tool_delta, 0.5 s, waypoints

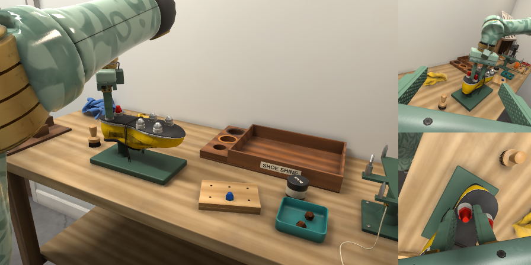R -239 271 784, 0 100 2, -30 -2 95, 27. L -528 134 794, 97 7 25, 25 1 -97, 110. Base. Camera 1189, 1 38 92, 100 -3 0

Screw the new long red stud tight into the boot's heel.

R500500500500500402476 L500500500 B500500500
